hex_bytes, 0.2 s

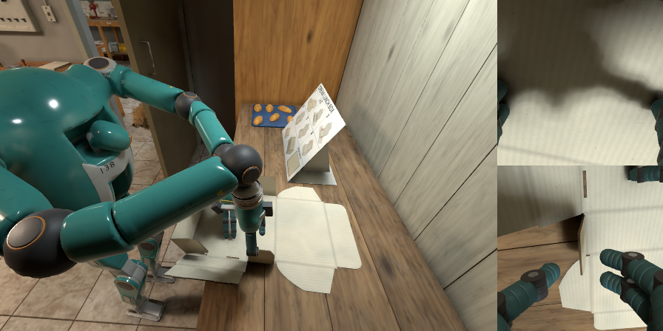R 27 471 304, 15 99 1, 12 -3 99, 36, tips 0 -27 146, 12 26 147, -12 26 146. L -52 583 468, -1 100 0, -9 0 100, 126, tips 0 75 146, 12 -74 147, -12 -74 146. Base. Camera 599, 1 62 78, 100 -2 0

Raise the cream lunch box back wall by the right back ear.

77D8058A08447E47E2B7C80080080080080080080080080080080080080080080011A800800800800800800800800800800800800
